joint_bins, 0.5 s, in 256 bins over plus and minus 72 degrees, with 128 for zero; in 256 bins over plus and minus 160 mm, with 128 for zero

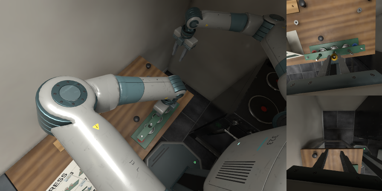R joints 69 58 -74 103 -101 90 -43, 580 -384 178, 0 0 -100, -100 7 0, 50. L joints 100 4 -116 120 -93 63 -61, 408 -47 177, 0 0 -100, 9 -100 0, 28. Torso joints 893. Base. Camera 333 211 876, 26 -33 -91, -70 -72 6

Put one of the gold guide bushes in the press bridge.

128 128 128 128 128 128 128 99 121 127 124 125 121 126 129 3 128 128 128 128
